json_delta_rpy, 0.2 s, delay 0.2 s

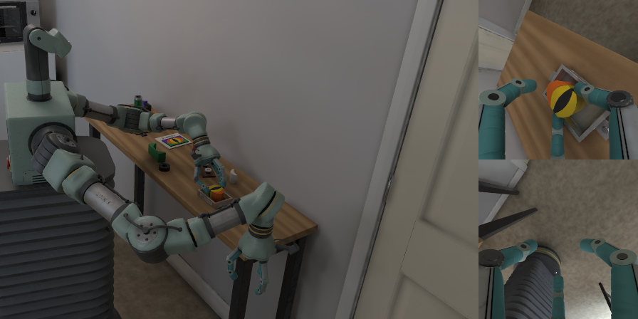R 475 -574 93, 0 4 -100, -87 -50 -2, 70, tips 0 -43 147, 38 22 147, -37 22 147. L 580 -59 53, 15 -68 -72, -94 11 -31, 59, tips 0 34 147, 38 -21 147, -29 -19 146. Base. Camera -59 -1489 971, 40 80 -46, 91 -39 11

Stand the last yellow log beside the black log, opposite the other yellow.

{"right": {"grip": 0.50}, "left": {"position": {"x": 0.0, "y": -0.1, "z": 0.3}, "grip": 0.47, "thumb": {"thumb_x": 0.0, "thumb_y": 1.2, "thumb_z": 0.1}, "index": {"index_x": 1.5, "index_y": -0.5, "index_z": 0.0}, "middle": {"middle_x": -1.3, "middle_y": -0.6, "middle_z": -0.2}}}
